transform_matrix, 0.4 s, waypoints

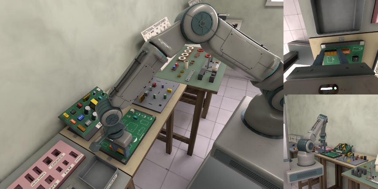R 431 448 839, 0 0 -100, 98 21 0, 45. Base. Camera 99 608 1398, 57 -53 -63, -73 -68 -9
matrix: -0.210 0.978 0.000 0.431 0.978 0.210 0.001 0.448 0.001 0.000 -1.000 0.839; gripper: 0.045
base: 0.000 0.000 0.000

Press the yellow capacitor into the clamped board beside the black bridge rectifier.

matrix: -0.202 0.979 0.000 0.432 0.979 0.202 0.000 0.444 0.000 0.000 -1.000 0.870
